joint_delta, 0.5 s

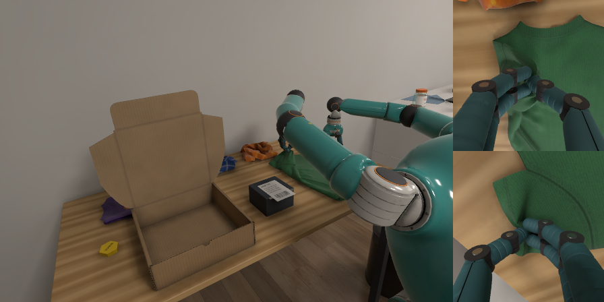R joints 104 63 -59 79 87 -97 -18, 613 -253 819, 0 1 -100, 54 84 1, 0, tips 0 -8 145, 12 2 146, -12 4 146. L joints 135 27 -87 50 -82 87 -50, 660 -15 892, 17 3 -99, -19 -98 -6, 0, tips 0 7 146, 12 -5 148, -12 -3 146. Torso joints 324. Base. Camera -165 726 1362, 82 -42 -39, -49 -87 -9

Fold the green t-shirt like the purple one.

R499500500500500501500500t500527483i500479488m500479488 L488439487476470471428500t500470481i500525486m500521488 B500500500
